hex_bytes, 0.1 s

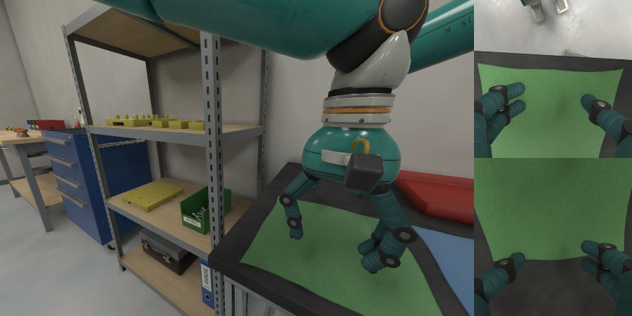R 225 155 333, -2 100 0, -87 -1 49, 65, tips 0 -41 145, 12 40 147, -12 40 146. L 123 158 173, -1 100 -1, -88 0 48, 64, tips 0 41 146, 12 -40 146, -12 -40 147. Base. Head 5 15. Camera 234, 0 26 97, 100 0 0

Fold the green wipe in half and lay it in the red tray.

80580B8078008008007BF8008008008008008008008008007FB7EF80C8008008007BE800800800800800800800800800800800800800800
